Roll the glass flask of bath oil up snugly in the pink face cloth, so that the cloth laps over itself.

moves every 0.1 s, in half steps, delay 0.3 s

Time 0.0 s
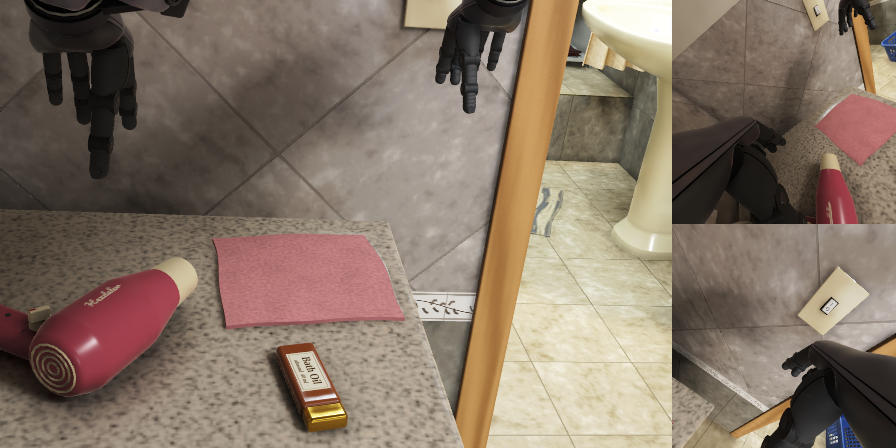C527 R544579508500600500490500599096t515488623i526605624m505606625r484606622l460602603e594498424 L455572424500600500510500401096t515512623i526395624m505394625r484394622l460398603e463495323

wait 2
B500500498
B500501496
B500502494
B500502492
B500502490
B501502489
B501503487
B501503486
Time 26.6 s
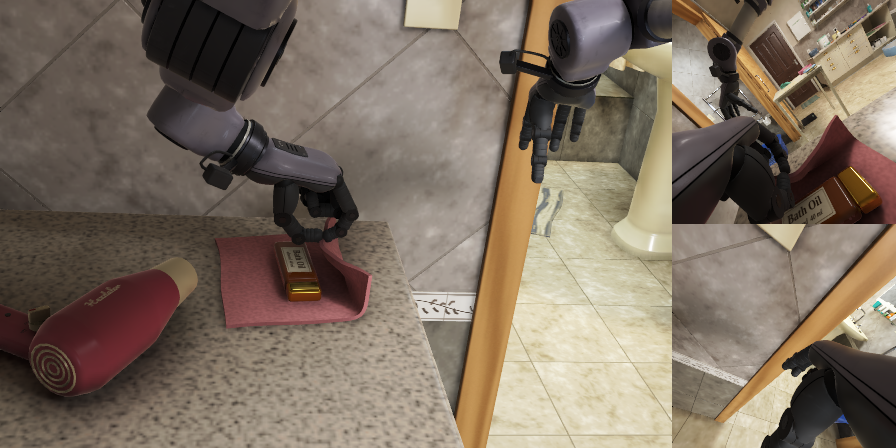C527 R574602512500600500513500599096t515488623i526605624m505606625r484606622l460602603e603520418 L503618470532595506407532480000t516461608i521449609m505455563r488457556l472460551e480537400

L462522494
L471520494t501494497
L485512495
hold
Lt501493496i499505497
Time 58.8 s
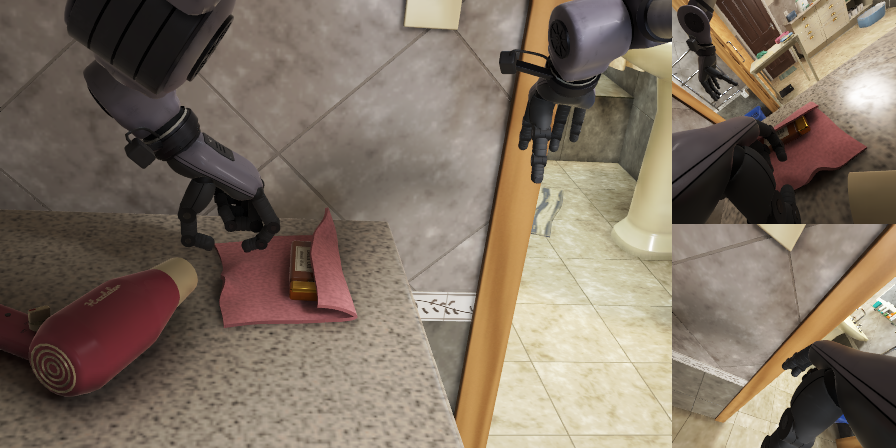C527 R574602512500600500513500599096t515488623i526605624m505606625r484606622l460602603e603520418 L478618463500600500402500480017t515476609i523431610m505456574r489460567l473463559e471535391

L526496511t500497500i500503500
L553494519t500495500i499505500
L570494523i499505500
L573496520i500505500
L573500517i500505500
L571504516t500499500i500505500
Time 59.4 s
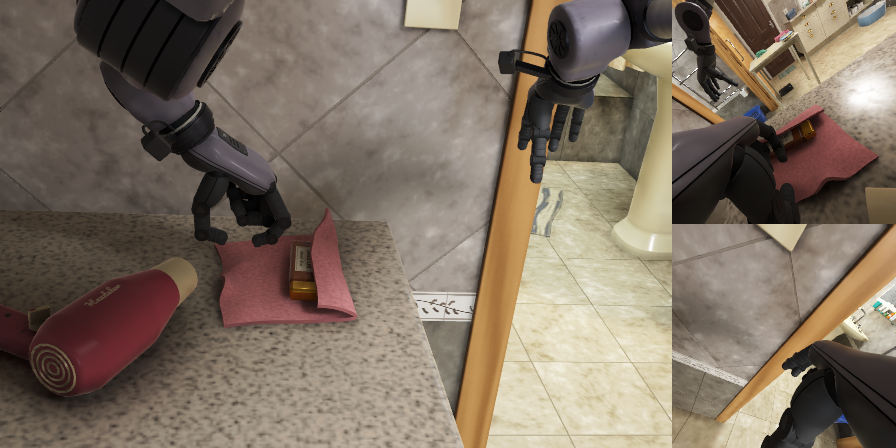C527 R574602512500600500513500599096t515488623i526605624m505606625r484606622l460602603e602520418 L485617466500600500402500480012t515473609i523435610m505456574r489460567l473463559e476538392

L570506514t500497500i500505500
L563504513t500496500i500505500
L538502506t500496500i500505500
L514500503t500496500i500505500
Lt500496500i500505500
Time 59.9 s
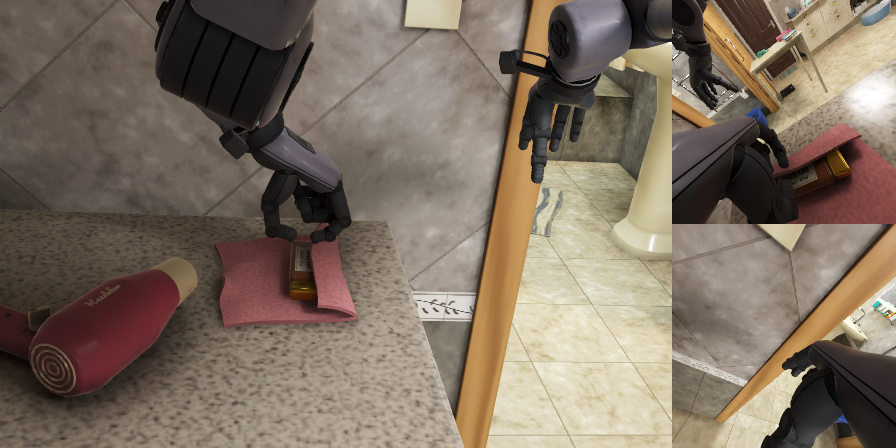C527 R574602512500600500513500599096t515488623i526605624m505606625r484606622l460602603e602520418 L503618470500600500402500480005t516469609i522443610m505456574r489460567l473463559e489542394

Lt500496500
Lt500496499
Lt500495499
Lt500495500
hold
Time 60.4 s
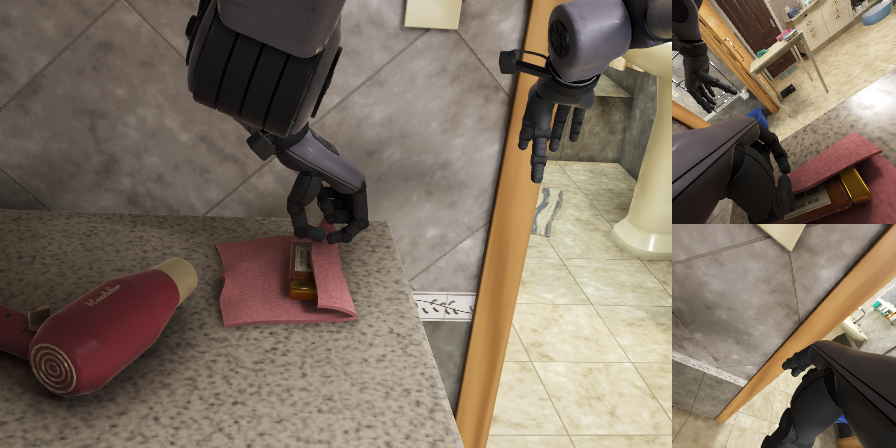C527 R574602512500600500513500599096t515488623i526605624m505606625r484606622l460602603e602520418 L506618471500600500402500480000t516463609i521450610m505456574r489460567l473463559e491542394

Lt500499499i500503498r500500499
Lt501498498m500500497r500500497l500499498
L500504500l500500498
L500516500i500503498m500500497r500500497l500500497
L497528500m500500497r500500497l500500498
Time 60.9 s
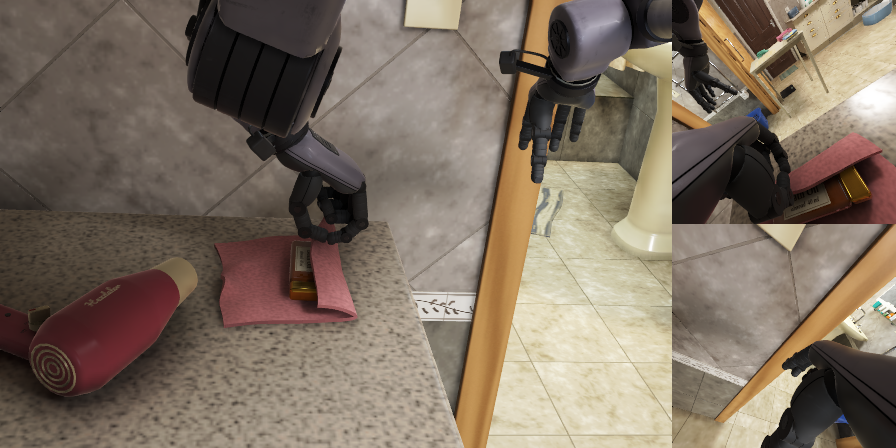C527 R574602512500600500513500599096t515488623i526605624m505606625r484606622l460602603e602520418 L506618471500600500402500480000t515460609i521450610m505456574r489459565l473463559e490542394

L489526497t500498499m500500497
L479516495t501494497i500507496l500499499
L471508494t503485491i499515489
L465504494t505477484i499522481m500500498r500499498l500499498
L464502493t505478485m500500497r500499497
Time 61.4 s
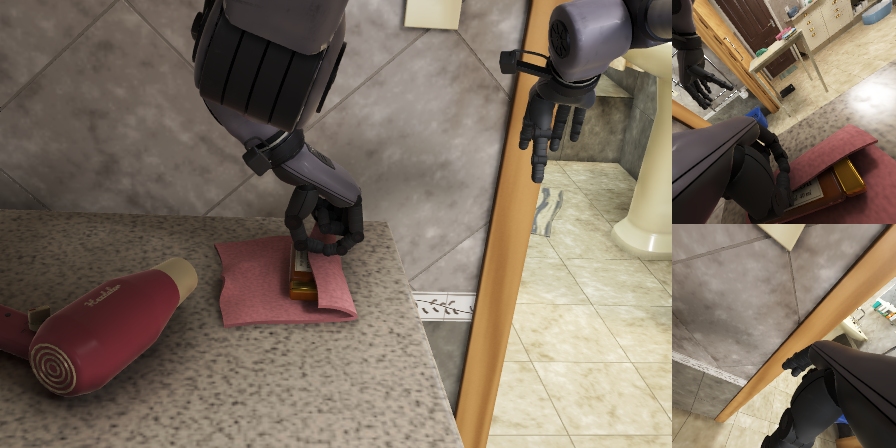C527 R574602512500600500513500599096t515488623i526605624m505606625r484606622l460602603e603520418 L504623470500600500402500480000t515460608i521450609m505456569r489459561l473462556e491542396

L465500491m500500497l500499498
L468500494t508482489i499516486m500500497r500499497l500499498
L468498494t507486492i499511491m500499498l500499498
L458484492m500499498r500499498l500499498
L455472489t507486492
